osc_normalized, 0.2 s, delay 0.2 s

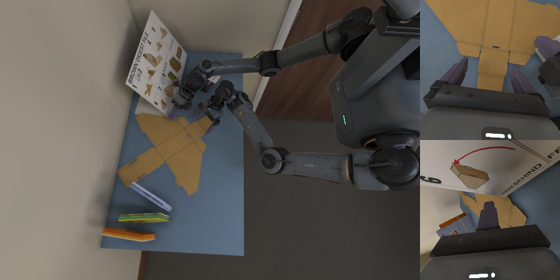R 715 -77 868, 52 56 -64, -41 -49 -77, 0. L 569 -41 883, 44 36 -83, 64 -77 0, 94. Base. Camera 529 421 1828, 0 -38 -93, -100 -5 2

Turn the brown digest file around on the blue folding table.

[0.014, 0.018, -0.038, 0.000, 0.000, 0.000, 1.00, 0.030, -0.010, -0.069, -0.005, 0.013, 0.000, -1.00, 0.000, 0.000, 0.000]
